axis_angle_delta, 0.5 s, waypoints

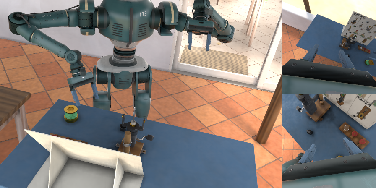R 393 -228 167, 45 27 -85, 51 -86 0, 90. L 398 267 435, 69 -18 -70, -25 -97 0, 68. Base. Camera 1524 -261 970, -81 20 -56, 19 98 9

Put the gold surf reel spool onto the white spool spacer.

right position: -7.7 -8.5 -5.6; rotation: -0.15 0.22 -0.96 7.9
left position: 0.0 0.0 0.0
base: 0.0 0.0 0.0
